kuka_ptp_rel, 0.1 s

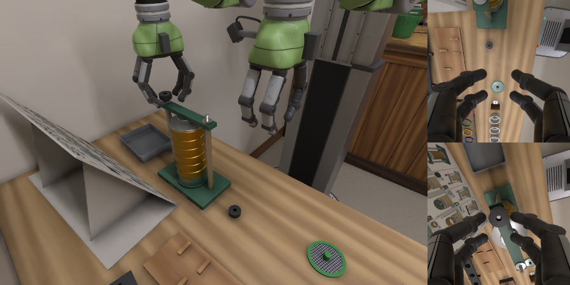R joints -14 23 47 39 125 141 -27, 603 -67 244, 0 0 -100, -97 24 0, 35, tips 18 -25 146, 18 25 146, -18 25 146, -18 -25 146. L joints -4 -3 80 35 58 -146 69, 542 167 263, 0 0 -100, -99 -11 0, 35, tips 19 25 147, 18 -26 147, -18 -25 146, -18 26 146. Torso joints 839. Camera 830 355 464, -51 -61 -60, -75 66 -3

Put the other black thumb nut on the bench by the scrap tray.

R: PTP_REL {A1 0.30, A2 1.33, A3 -2.67, A4 1.88, A5 -0.81, A6 1.23, A7 11.59}
R: GRIP(34.9)
L: GRIP(35.3)
